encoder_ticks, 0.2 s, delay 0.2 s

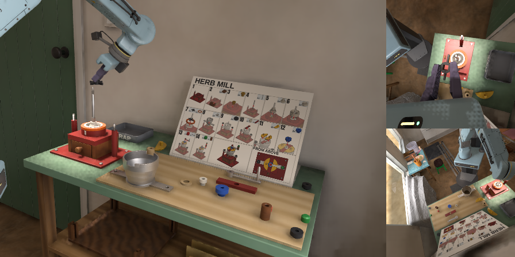R joints -31 41 11 79 -3 99 23, 419 405 264, -60 24 -77, 38 93 0, 19. Torso joints 480. Base. Camera 409 -626 429, 29 91 -30, 96 -28 7
1698,2513,2173,2942,2018,3178,2312,19,480,0,0,2048

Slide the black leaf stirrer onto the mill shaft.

1669,2533,2175,2923,2030,3162,2336,0,480,0,0,2048
